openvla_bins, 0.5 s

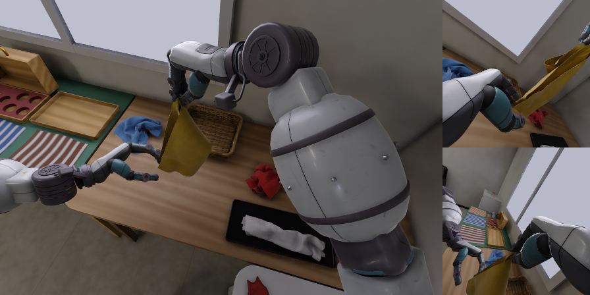R -90 -116 486, -37 39 84, -67 -74 4, 0, tips 19 49 154, 30 63 155, 5 59 154. L -201 60 663, 91 32 26, -12 81 -58, 44, tips 21 -26 154, 30 -90 155, 6 -90 155. Base. Camera 777, 7 -58 -81

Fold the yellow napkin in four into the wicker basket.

128 128 128 128 128 128 0 128 128 128 128 128 128 128 128 128 132 131 130 128 128 128 95 128 128 128 128 128 128 128 128 128 128 128 128
